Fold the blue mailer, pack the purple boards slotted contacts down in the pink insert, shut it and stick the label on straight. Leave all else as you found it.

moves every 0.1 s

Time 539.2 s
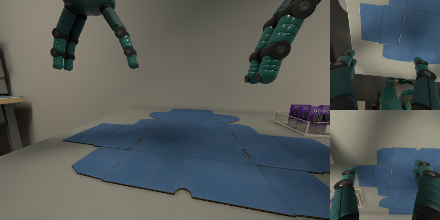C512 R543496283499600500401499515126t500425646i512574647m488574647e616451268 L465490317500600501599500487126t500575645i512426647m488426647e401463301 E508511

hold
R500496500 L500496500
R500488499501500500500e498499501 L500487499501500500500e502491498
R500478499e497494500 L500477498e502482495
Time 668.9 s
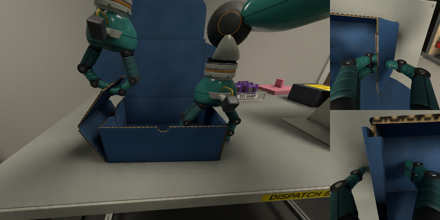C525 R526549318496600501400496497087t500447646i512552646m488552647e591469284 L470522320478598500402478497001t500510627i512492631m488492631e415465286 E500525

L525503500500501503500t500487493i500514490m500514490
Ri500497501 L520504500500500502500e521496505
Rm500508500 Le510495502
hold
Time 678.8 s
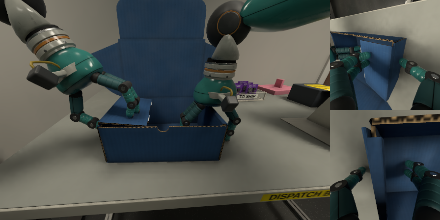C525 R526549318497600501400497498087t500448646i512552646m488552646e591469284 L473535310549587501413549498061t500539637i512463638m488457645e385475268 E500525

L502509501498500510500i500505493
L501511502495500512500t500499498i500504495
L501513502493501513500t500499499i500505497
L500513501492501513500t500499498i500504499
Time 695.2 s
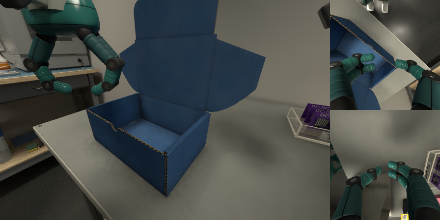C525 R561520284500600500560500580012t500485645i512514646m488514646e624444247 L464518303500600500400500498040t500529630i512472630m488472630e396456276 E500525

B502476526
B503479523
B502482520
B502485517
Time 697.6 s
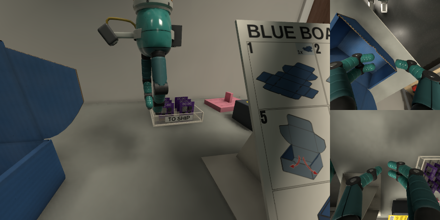C522 R495521310499600500476500597012t500485645i512514646m488514646e562446338 L419519247500600500439500421040t500529630i512472630m488472630e398457177 E449522

hold
hold
hold
hold
R509501513
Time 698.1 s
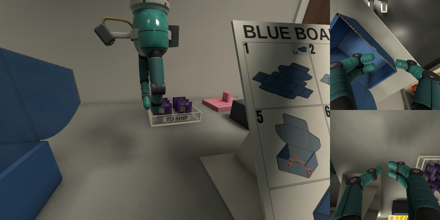C522 R494521310499600500475500597012t500485645i512514646m488514646e561446339 L419519247500600500439500420040t500529630i512472630m488472630e398457176 E449522

R519501527500501500500
R527502537500502500500
R530502541
R530502543500501499500
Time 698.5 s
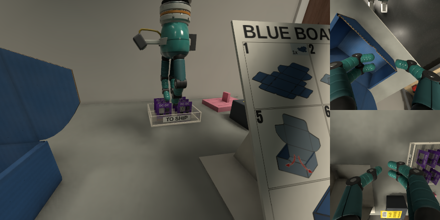C522 R506522328499600500477500597012t500485645i512514646m488514646e577447335 L419519247500600500439500420040t500529630i512472630m488472630e398457176 E449522

R530502544500502499500
R531503544500502500500
R531503543500502500500
R531502543
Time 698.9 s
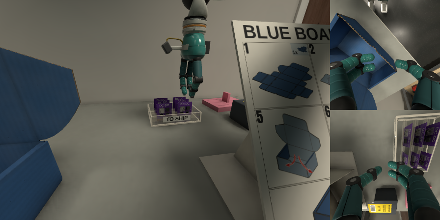C522 R518523345499600499480501598012t500485645i512514646m488514646e590448330 L419519247500600500439500420040t500529630i512472630m488472630e398457176 E449522

R529502542501501499500
R525502536
R519502527500501500500
R510500515
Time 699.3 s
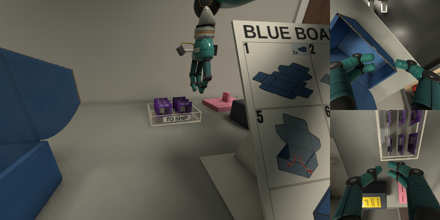C522 R530524361500600499482501598012t500485645i512514646m488514646e594448327 L419519247500600500439500420040t500529630i512472630m488472630e398457176 E449522

R503500505
hold
hold
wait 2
R480513498507501501500
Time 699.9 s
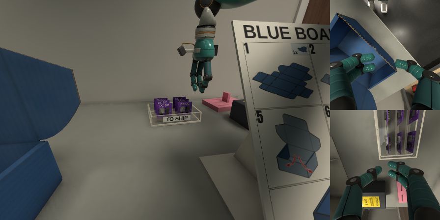C522 R530524362500600500482500598012t500485645i512514646m488514646e594448327 L419519247500600500439500420040t500529630i512472630m488472630e398457176 E449522

R463524498513501502500
R467523499509501501500
R479515501503501501500e482503509
R490512502e489499505
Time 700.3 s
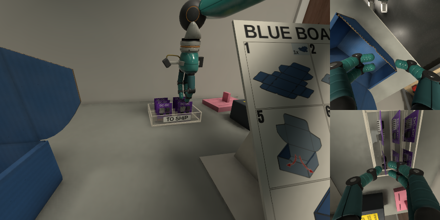C522 R517532362498599512483488598012t500485645i512514646m488514646e585450333 L419519247500600500439500420040t500529630i512472630m488472630e398457176 E449522

R498512501e494501503
R501511500
R501511500
R499506500
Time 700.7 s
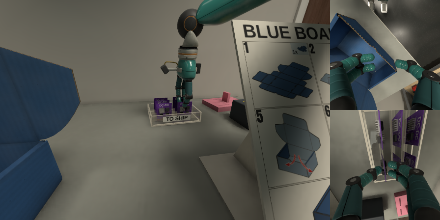C522 R516537362498599512483488598012t500485645i512514646m488514646e583450334 L419519247500600500439500420040t500529630i512472630m488472630e398457176 E449522

R500502500
hold
Rt500504500i500497500m500496500
Ri500496500
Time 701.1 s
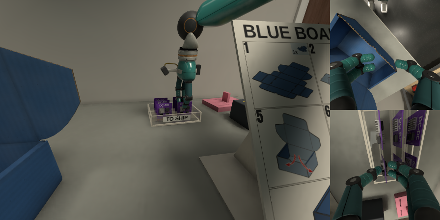C522 R516538362498599512483488598011t500485645i512514646m488514646e583451334 L419519247500600500439500420040t500529630i512472630m488472630e398457176 E449522

Rt500505500i500496500m500495500
Rt500499500i500496500m500495500
Ri500496500m500495500
Ri500496500m500495500
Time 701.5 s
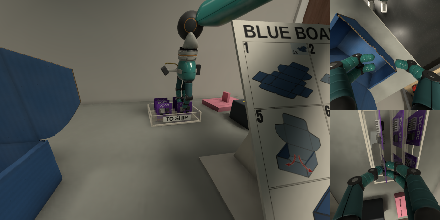C522 R516538362498599512483488598006t500486646i512509646m488508647e583451334 L419519247500600500439500420040t500529630i512472630m488472630e398457176 E449522

Ri500495500
Rt500504499i500499500m500498499
Rt500507498i500498499m500497498
R500499500t500508497i500498498m500496498
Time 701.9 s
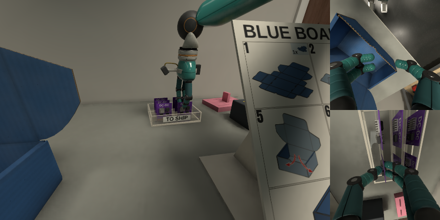C522 R516538362498599512483488598002t500487645i512506646m488506646e583451334 L419519247500600500439500420040t500529630i512472630m488472630e398457176 E449522

R500498500t500506498
R500495500t500505498i500497498m500495498
R499492500i500497499
R499487500t500506498i500496499m500494498
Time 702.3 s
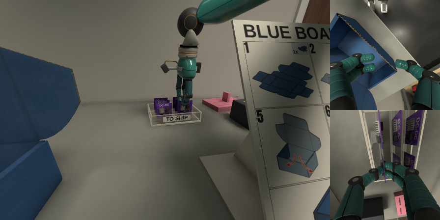C522 R516536362498599512483488598000t500490644i512505645m488506646e584450334 L419519247500600500439500420040t500529630i512472630m488472630e398457176 E449522

R500481500m500493497
R500473501t500507497i500495498
R502466503t500508496i500493497m500492496
R512466510t500509496m500491496
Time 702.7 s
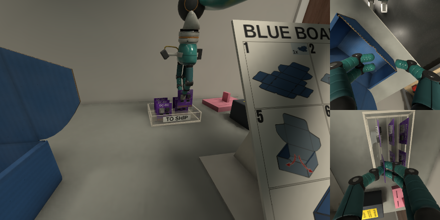C522 R517524363498599512483488598000t500490644i512505646m488505646e586448332 L419519247500600500439500420040t500529630i512472630m488472630e398457176 E449522

R524471519t500510496i500492497
R534484526500498500500
R540496531499497500500t500511495i500491496m500489495
R543502533499498499500
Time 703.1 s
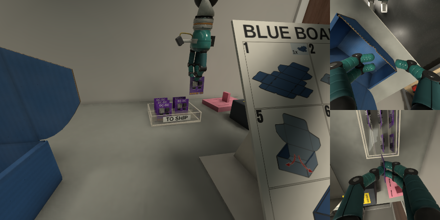C522 R528516372497599512481488598000t500491644i512505646m488505646e594447327 L419519247500600500439500420040t500529630i512472630m488472630e398457176 E449522

R542502533500498499500t500513494i500489495m500487494
R542501532500497500500
R543501532500497500500
R544501533500497500500
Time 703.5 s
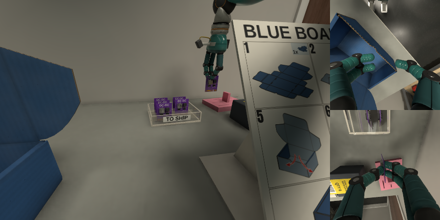C522 R549517388497599511477489597000t500491644i512505646m488505646e598447325 L419519247500600500439500420040t500529630i512472630m488472630e398457176 E449522

R542502533500497500500
R542502532500497500500
R542501532500497499500
R543501533500497499500
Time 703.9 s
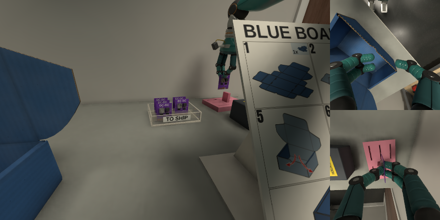C522 R568517403497599510473490596000t500491644i512505646m488505646e595449327 L419519247500600500439500420040t500529630i512472630m488472630e398457176 E449522

R540502531
R532506525
R522510517e482509513
R511507509
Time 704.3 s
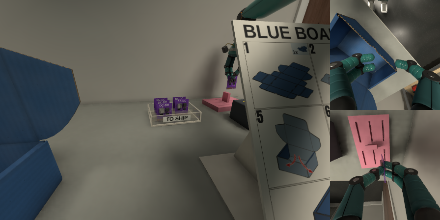C522 R583521413497600509471490595000t500491644i512505646m488505646e586454333 L419519247500600500439500420040t500529630i512472630m488472630e398457176 E449522

R503501503501499500500
hold
hold
R493506502502500500500
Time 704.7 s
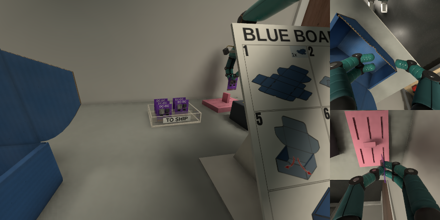C522 R583522414497599510471489595000t500491644i512505646m488505646e585455334 L419520247500600500439500420040t500529630i512472630m488472630e399457176 E449522

R487514504503500500500
R490518503
R496518501
R500511500
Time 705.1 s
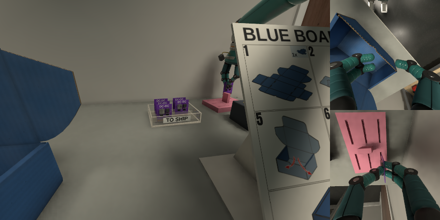C522 R580528415497599512471487595000t500491644i512505646m488505646e585457335 L419520247500600500439500420040t500529630i512472630m488472630e399457176 E449522

R501503500500499501500
hold
R500500499500500500500
hold
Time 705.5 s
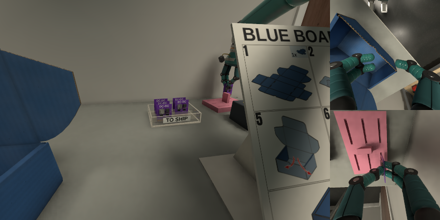C522 R580530415496599512470487594000t500491644i512505646m488505646e585457335 L419520247500600500439500420040t500529630i512472630m488472630e399457176 E449522

R500500500
hold
R499503500
R498506499500501500500
R498507499
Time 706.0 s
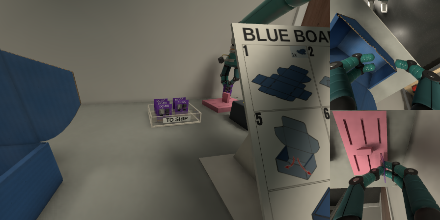C522 R579531415496599512471487595000t500491644i512505646m488505646e585457335 L419520247500600500439500420040t500529630i512472630m488472630e399457176 E449522

R500506500
R500506500
R500506500
R500507500
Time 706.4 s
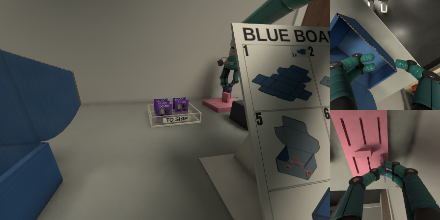C522 R579534415496599512471487595000t500491644i512505646m488505646e584458335 L419520247500600500439500420040t500529630i512472630m488472630e399457176 E449522

R500507500
hold
R499506500
hold
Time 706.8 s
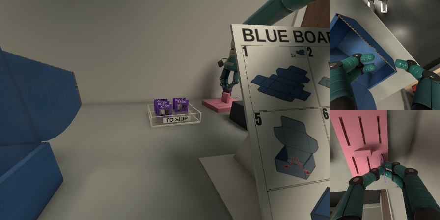C522 R580534415496599513471486595000t500491644i512504645m488505646e584459335 L419520247500600500439500420040t500529630i512472630m488472630e399457176 E449522

Ri500490496m500486493
hold
R499500500
R499494500
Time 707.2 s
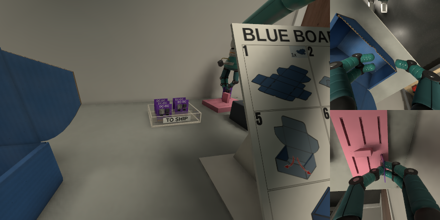C522 R579534415496599513471487595000t500491644i512505646m488505646e584458335 L419520247500600500439500420040t500529630i512472630m488472630e399457176 E449522

R501493501501500500500
R504495502
R503500501501499500500
R501504500
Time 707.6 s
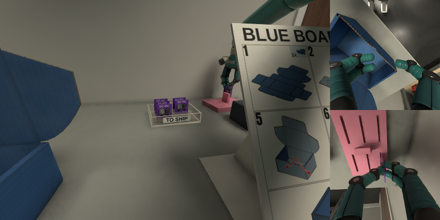C522 R580532416496599514471486594000t500491645i512504646m488505646e585458335 L419520247500600500439500420040t500529630i512472630m488472630e399457176 E449522

R500505500
R500505501
R500506500
R500506500
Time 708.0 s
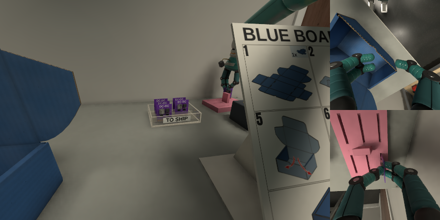C522 R580535416496599514470485594000t500491645i512504646m488504646e585459335 L419520247500600500439500420040t500529630i512472630m488472630e399457176 E449522

R500506500
R500506500
hold
hold
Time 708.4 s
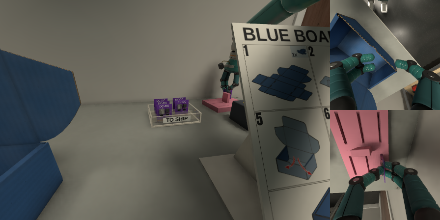C522 R580537416496599514470486594000t500491645i512504646m488504646e585460335 L419520247500600500439500420040t500529630i512472630m488472630e399457176 E449522

hold
R500502500
R500505500
R500506500
R500505500
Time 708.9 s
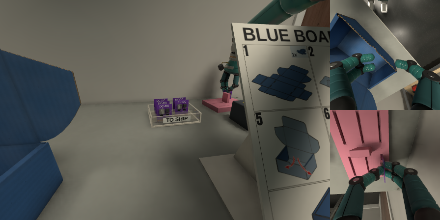C522 R580538416496599514470485594000t500491645i512504646m488504646e584460335 L419520247500600500439500420040t500529630i512472630m488472630e399457176 E449522

R500504500
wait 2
R500503500
R500502500t500510495i500493496m500490495
R500501500t500503499i500497499m500497499
Rt500499500i500501500m500501500
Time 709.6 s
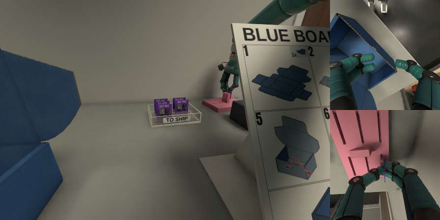C522 R580538416496599514470485594000t500490645i512505646m488505647e584460336 L419520247500600500439500420040t500529630i512472630m488472630e399457176 E449522

Rt500498500i500502500m500502500
Rt500497500i500503500m500503500
Rt500495500i500504500m500504500
Rt500493501i500507500m500508500
Rt500492501
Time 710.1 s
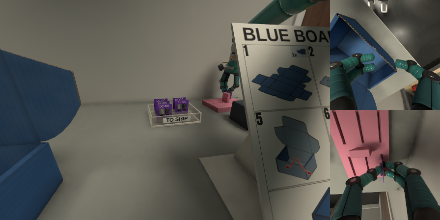C522 R580539416496599514470485594007t500486645i512510646m488510646e584460336 L419520247500600500439500420040t500529630i512472630m488472630e399457176 E449522

Rt500493501i500505500
hold
R500498500t500501500
R500488500t500505500
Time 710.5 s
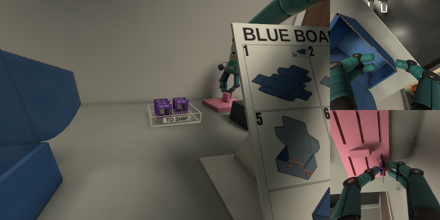C522 R580538415496599514470486594017t500480645i512514646m488514646e584460335 L419520247500600500439500420040t500529630i512472630m488472630e399457176 E449522

R499477499
R492477493
R482482486
R472490478499501500500
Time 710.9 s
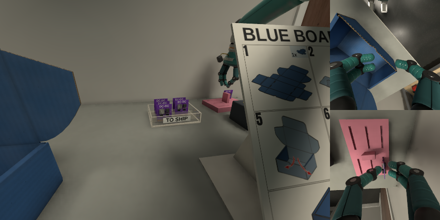C522 R576529412496599514470485594013t500484645i512514646m488514646e589454332 L419520247500600500439500420040t500529630i512472630m488472630e399457176 E449522

R465497471498502500500
R461500468497503500500
R460500467497503499500
R460500467497503499500
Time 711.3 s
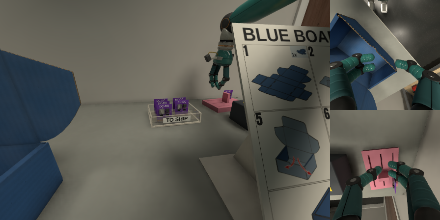C522 R560529399497599511474488596013t500484645i512514646m488514646e594450328 L419520247500600500439500420040t500529630i512472630m488472630e399457176 E449522

R461500468496503500500
R461500468496502500500
R460500468497502499500
R460500468497503499500
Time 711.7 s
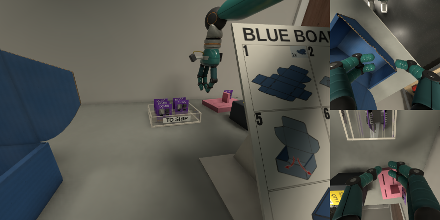C522 R540528382499600506478494597013t500484645i512514646m488514646e593450328 L419520247500600500439500420040t500529630i512472630m488472630e399457176 E449522

R460501467497503500500
R460501468497502500500
R461500468497502499500e481499508
R460500468497503499500e479498509
